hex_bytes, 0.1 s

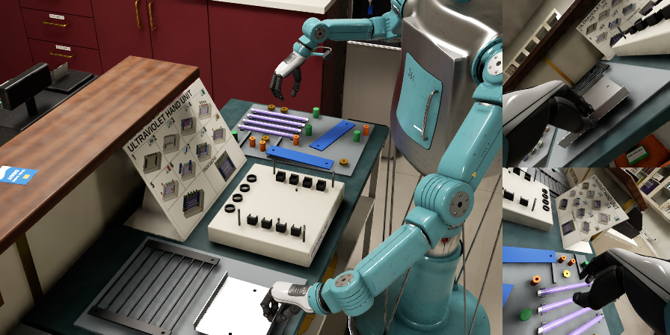R 98 916 1776, 0 100 0, -92 0 -39, 29, tips 15 24 124, 24 69 125, 6 69 125. L 35 1031 938, -32 94 13, 87 34 -36, 0, tips 15 -38 125, 24 -53 127, 7 -53 126. Base. Camera 1070, -1 56 83, 100 2 0

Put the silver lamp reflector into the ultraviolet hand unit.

800800800800800800AFD8008008008008008008008008007FB7FF7F6800800800FF78197557A37E98577D57F48527CF800800800
